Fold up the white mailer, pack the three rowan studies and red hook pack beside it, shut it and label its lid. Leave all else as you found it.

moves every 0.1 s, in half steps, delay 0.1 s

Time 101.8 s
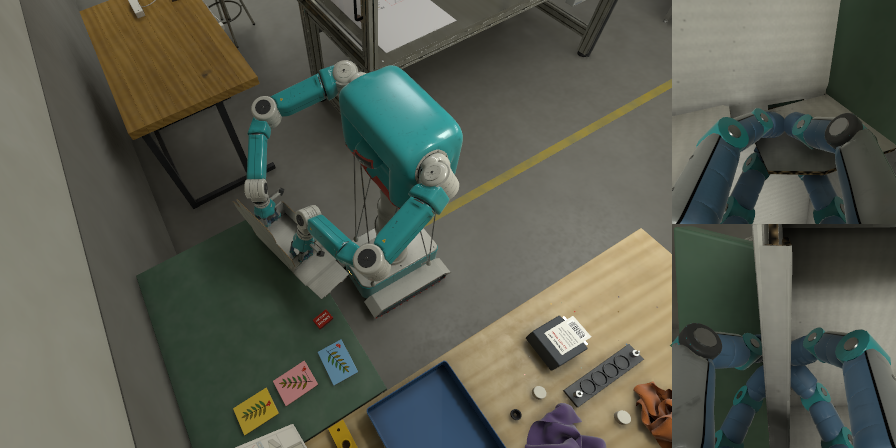C559 R401840463500600500497500400012t500485618i510500617m500511617r484500618e410764531 L435839418474594477502476403005t500509623i508500623m500491623r491500622e501777382

R504516501t500503499i492500496m500493497r511500495 Lt500493496i491501495m500507496r509501495
R504520501t500502499i494500497m500495498r509500496 Lt500492496i490501495m500508496r510501495
R504524501t500501500i496500499m500497499r508500498 Li490501495r509501495
R504528501t500500501i497500499m500498499r506500498 Li490501495r510501495
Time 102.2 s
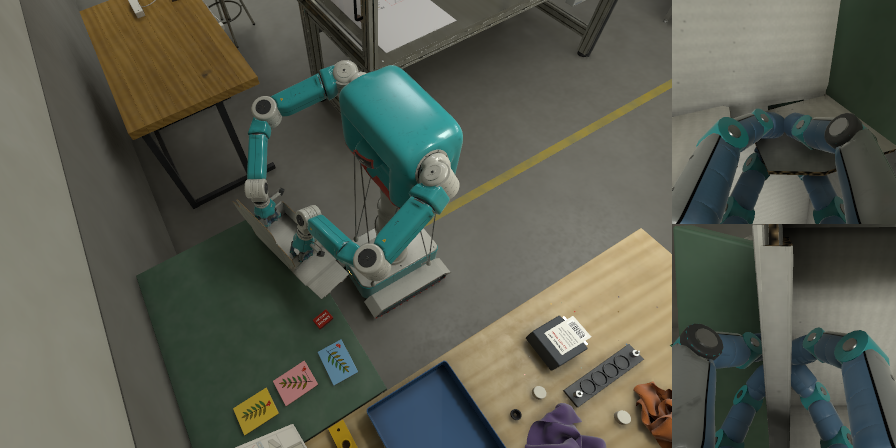C559 R401840463499600500497500400013t500484619i511500617m500511618r484500619e410765531 L435839418473593476502476403004t500508623i508500623m500491623r492500622e501777382

R504526501t500499501i498500500m500499500 Li491502495m500507497r509501495
R504518501r505500498 Li491502495r509501495
R504512501i499500500m500500501r504500499 Lt500493496i492502495m500506497r508501495
Li492502496m500506498r508501496
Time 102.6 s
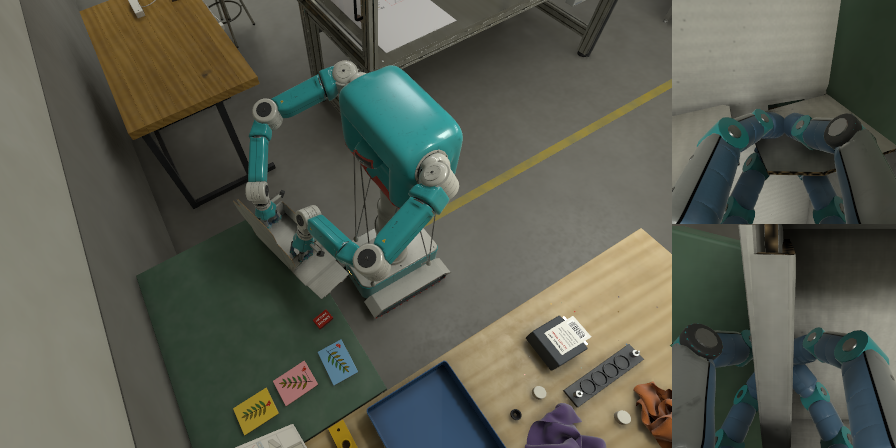C559 R401844463499600500497500400015t500483620i511500618m500511618r484500619e411767530 L435839418474594477502476403004t500508623i508500623m500491623r492500622e501777382

Rr503500500 Li493502497m500505498r508501496
Li493502497r508501496
Ri499500500 L500498500500502500500t500494497i493502497r508501496
R508502502500504500500r503500499 L499498498500506500500i493501496m500504498r507501496
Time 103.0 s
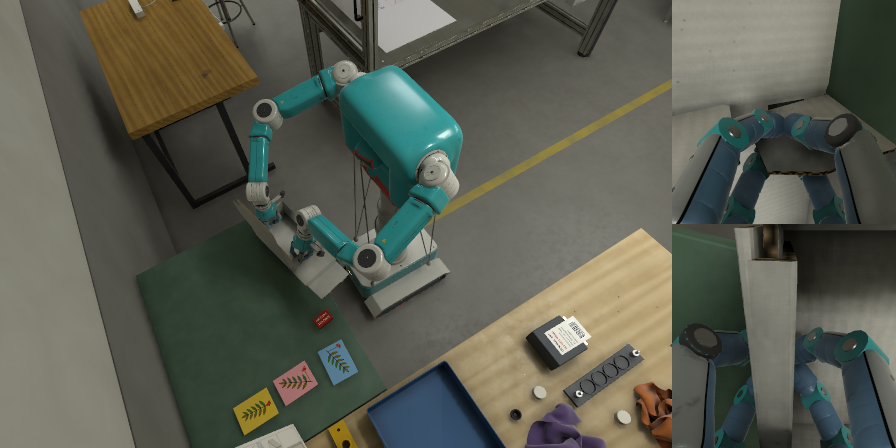C559 R401844463500600500497500400016t500483620i511500618m500512619r484500620e411767530 L435839418474594477501476403005t500508623i508500624m500491623r492500622e501777382

R513502505500510500500 L495498495500510500500i494501497r507501496
R515502506500512498500m500499499e499496506 L493498494500512500500t500495497i494501497r506501496
R515502506500512498500e499494506 L493498494500512500500i495502498r506501497
R517500506500512500500 L491498494500512500500i495502497r506501497
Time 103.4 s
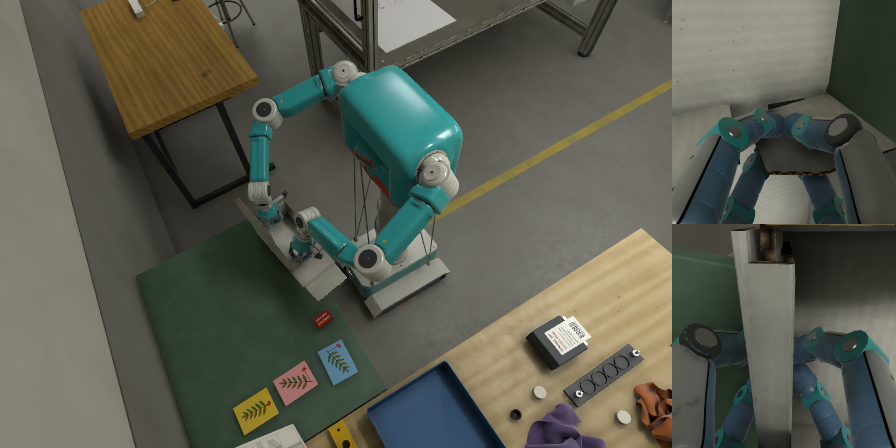C559 R404845464500600500489500401016t500483620i511500618m500512618r484500620e410766531 L434839417472594479494477403005t500509623i508500624m500491623r492500622e501776381

R515500506500512500500 L493498494500512500500t500494497i494502497r507501497
R515500506500512500500 L493498494500512500500t500493497i493502496m500505498r508501496
R517500506500512500500i499500500 L493498494500512500500i492502496m500506497r508501495
R511500505 L497498497500508502500i493502496r508501495
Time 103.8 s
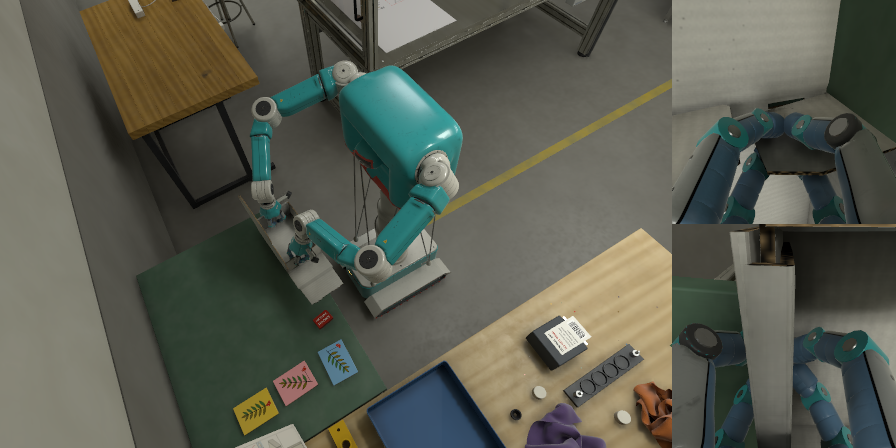C559 R406845465499600501480500402016t500483620i511500618m500512618r484500620e410766532 L432839416470594482485477404005t500509623i508500623m500490623r492500622e502775381

Lt500494497i494502497m500504498r507501496
Lt500495497i495502497r506501497
Li495501498m500503499r505501498
Lt500496498i495501498r505501498
Lt500495498i495501498r506501497
Ri499500500m501500500r502500500 Li494501497m500504498r506501496
R501498502i499500500r501500500 Li495501497r505501497
R501496502t500499500i501500500m500501500r499500500 Lt500496498i496501498m500503499r504501498
R501494502t500497500i503500500m500503500r497500500 Lt500497498i497501498m500502499r503501498
R501492502t500495500i504500500m500504500r496500500 Li497501499r503501499
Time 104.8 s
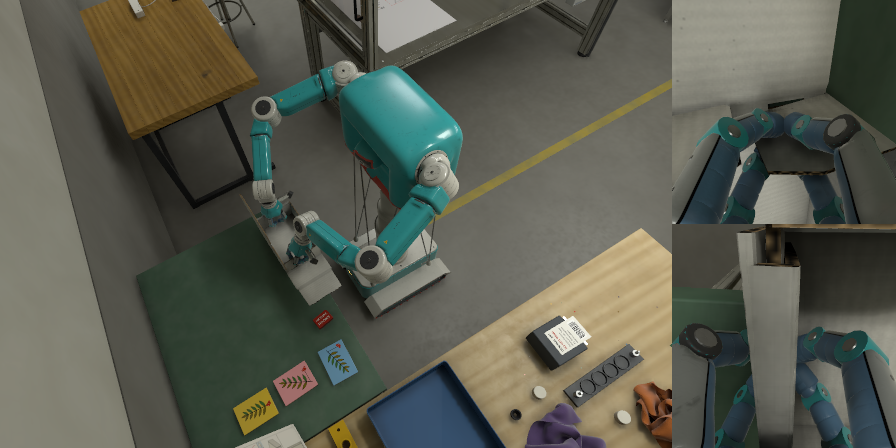C559 R407845465500600501480501402017t500482620i512500619m500513619r483500620e409766533 L432839415469593482484476404005t500509623i508500623m500490623r491500622e502775380

R500492502t500491501i512500502m500511502r491500501 Li497501499
R500484502t500491502i518500503m500514503r489500502 Lt500496498i495501498m500504498r505501498
R500468500t500492503m500513504r490500503 Lt500495498i493501497m500505498r506501497
R500456500t500494502i510500502m500510503r493500502 Li494501497r506501497
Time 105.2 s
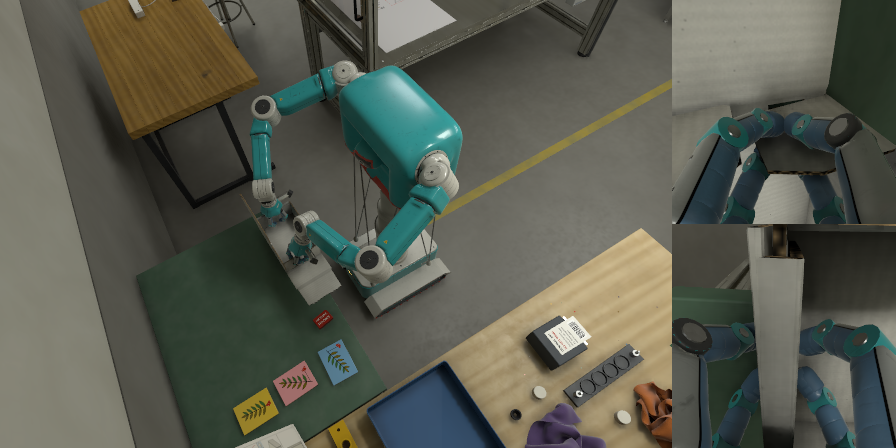C559 R407842466500600501480501402036t500473621i524500621m500523620r475500621e409764534 L432839415469593482484476404005t500509623i508500624m500490623r491500623e502775380

R502452500i504500502m500506502r496500501 Li494501497m500504498r506501497
R502452500i502500501 Lt500496498i495501498m500503499r505501498
R500450500500502500500i501500501 Lt500497498i496501498m500502499r504501498
R500450500m500501500r499500500 Li497501498r503501498
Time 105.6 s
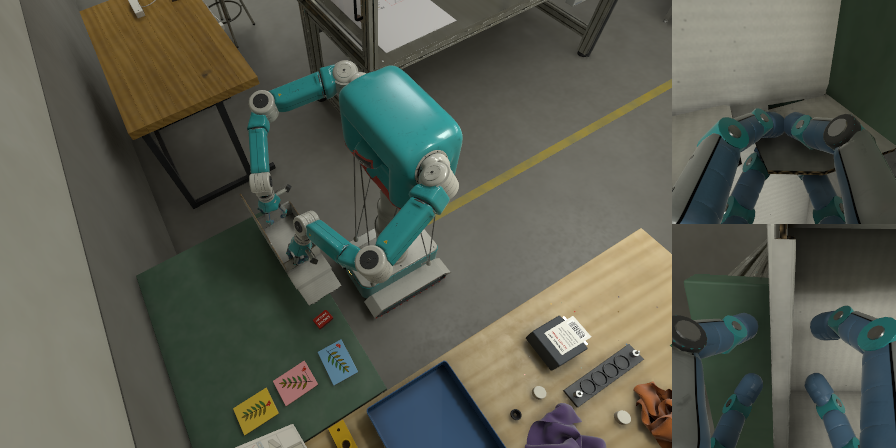C559 R406832466499600500480500402048t500469623i531500623m500530623r469500623e408758535 L432839415469593482484476404005t500509623i508500624m500490623r491500623e502775380

R494448499m500501500 Lt500498499r502500499
R486456505e497474505 Lm500502499
R479474518e495478519 Lt500496498i494501497m500504498r505501497
R478492523 Lt500495497i493501497m500505498r506501497
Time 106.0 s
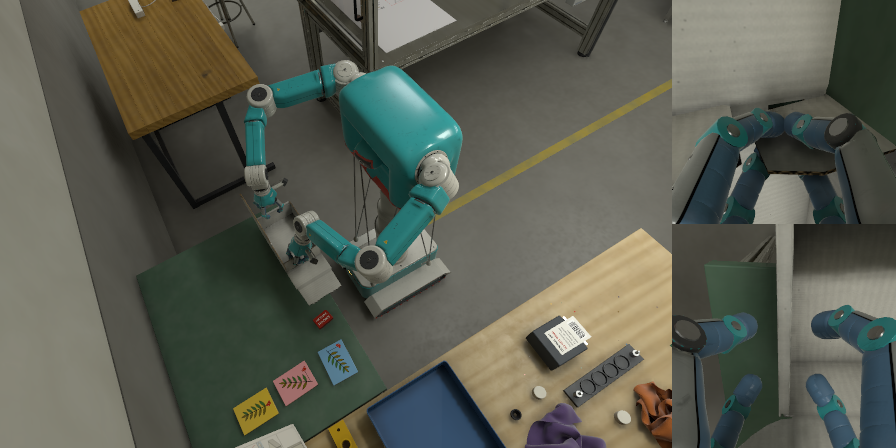C559 R404823466500600500479500402049t500469623i532500623m500531623r469500623e407753537 L432839415469593482484476404006t500509623i508500623m500490623r491500623e502775380

R488506514 Li494501497r506501497
R499514506 Li493501497r506501497
R502514500 Lt500494497i493501496m500506497r507501496
R502514500 Li492501496r508501496
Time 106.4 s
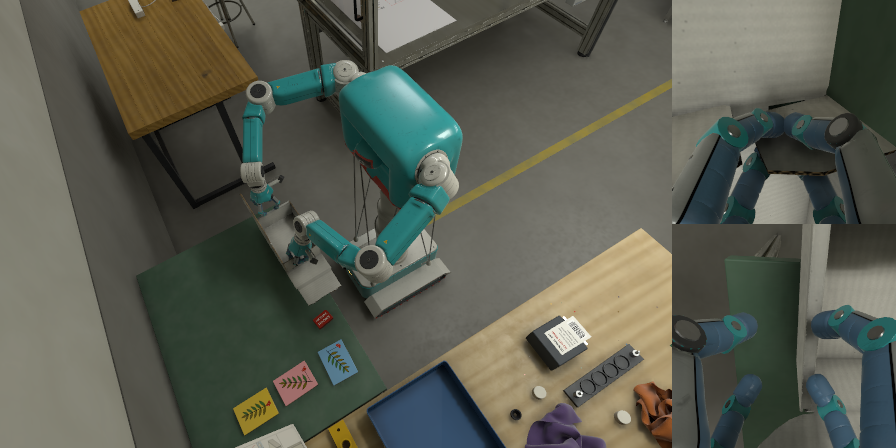C559 R402825469500600501479501402049t500469623i532500623m500531623r469500623e407754539 L432839415469593482484476404005t500509623i508500623m500491623r491500622e502775380

R502516500 Li492501496r508501496
R501518502 L500498500i492501496r508501496
Rm500501501 Li492501496r508501496
Li492501496r508501496
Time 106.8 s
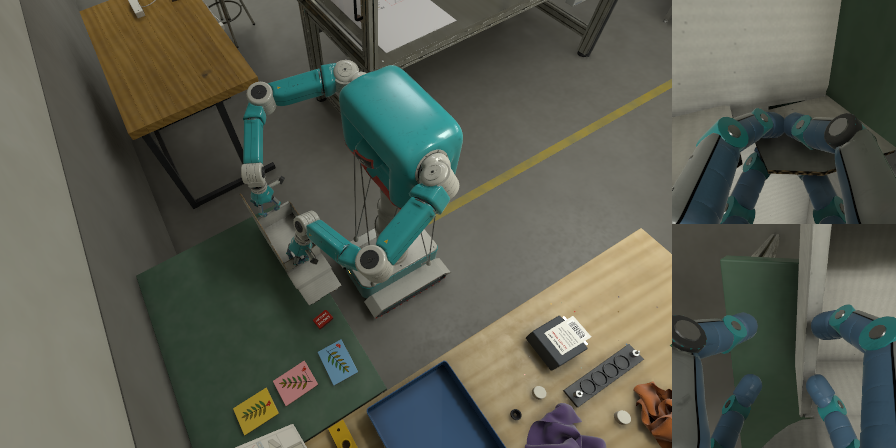C559 R402826469500600499479499402049t500469623i532500622m500531622r469500623e407755539 L432839415469593482484476404004t500509623i508500623m500491623r492500622e502775380

Li493501497m500505498r507501496
R501516502m500501502 Li493501497r507501496
Ri500500502 Li493501497r507501496
Li493501497m500504498r507501496
Rm500502502 Li494501497r507501496
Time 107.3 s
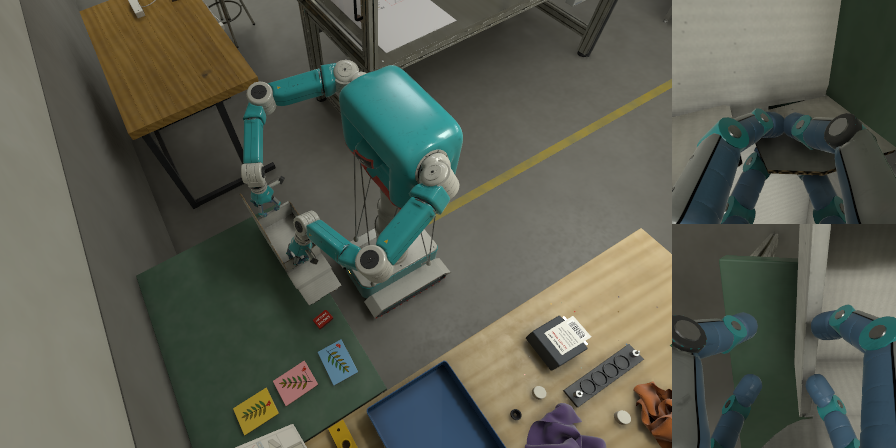C559 R402825469500600499479499402049t500469623i531500623m500531623r469500623e407755539 L432839415469593482484476404005t500509623i508500624m500491623r492500622e502775380

Ri501500502 Lt500495498i494501497r506501497
R501514504 Lt500497498i497501498m500502499r504501498
R501506504m500503502 Lt500499500i499500500m500501500r501500500
R501502506 Lt500501500i501500500m500499500r499500500
R500500510 Lt500503500i503500500m500497500r497500500
R500504510 Lt500504500i504500500m500496500r496500500
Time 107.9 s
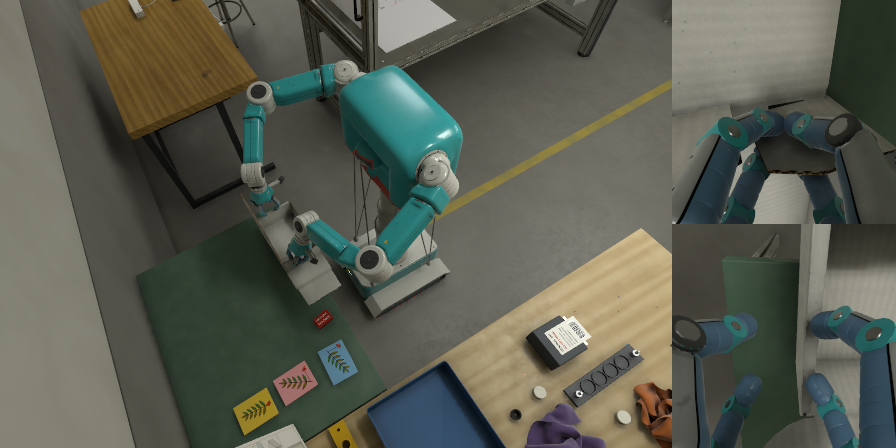C559 R402825469500600500479500402050t500469623i532500624m500532624r469500623e407754539 L432839415469593482484476404007t500510623i509500624m500490624r490500623e502775380

R498514508502502500500i501500500 Lt500508500i510500500m500492500r492500500
R499520506 L505486503t500516500i518500499m500484500r483500500
L512458509t500522500i523500499m500478499r477500500
L520438509501496502500t500524500i525500500m500475500r474500501
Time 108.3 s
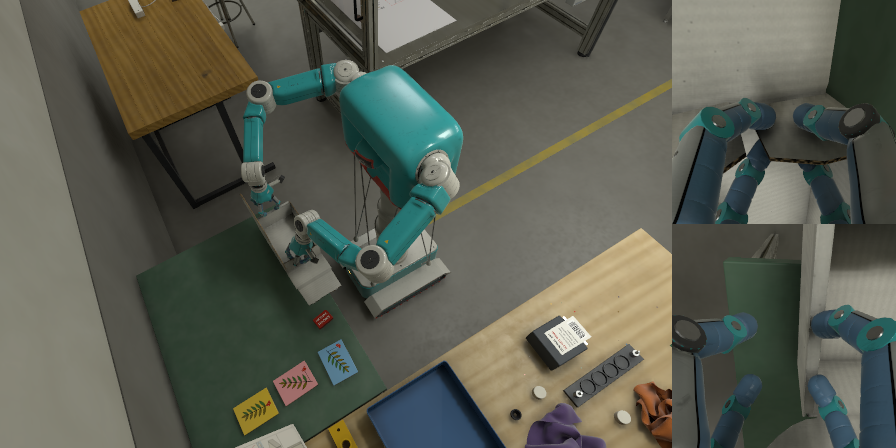C559 R402825470500600499479499402051t500469623i532500623m500533624r469500623e406755540 L433835416469593482484476404035t500525623i523500623m500477623r477500623e502773379

Rm500500501 L526434502507486504500
L532446494515470506500i511500500r489500500
Rm500499500 L534468479522452510500
L534486471528440513500
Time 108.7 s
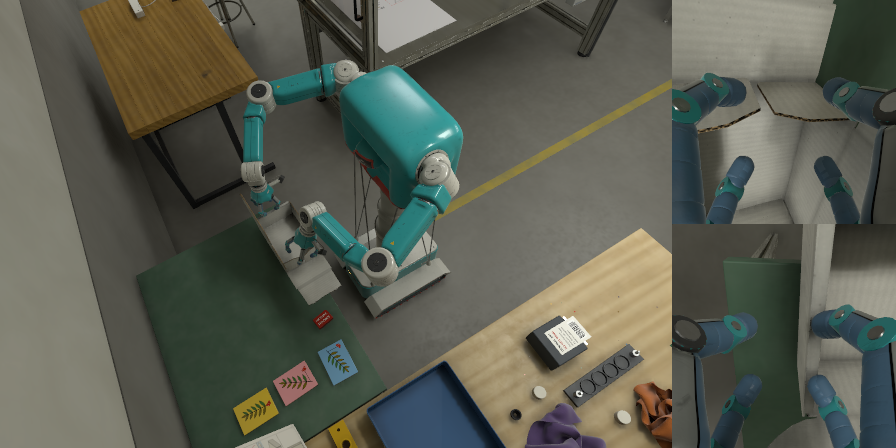C559 R402825470500600498479499402051t500469623i532500623m500533623r469500623e406755540 L440824415468593485507486401069t500541623i541500623m500459623r459500623e509770374

L534490469528436513500
L534490469528436513500
L535490467529436515500
Rm500498501 L535490467529436515500
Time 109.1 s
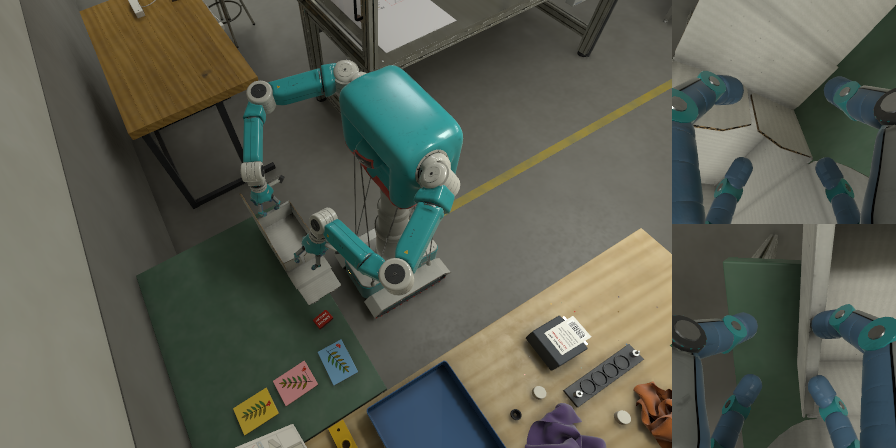C559 R402825470500600499479499402051t500469623i532500623m500533623r469500623e406755540 L448822408464593488552509415070t500541623i542500623m500459623r458500623e521775368

L535490467530434513500
L535492467529436515500
Rm500497501 L539498466526436519500e568512484
L548514464514444526500e579518487
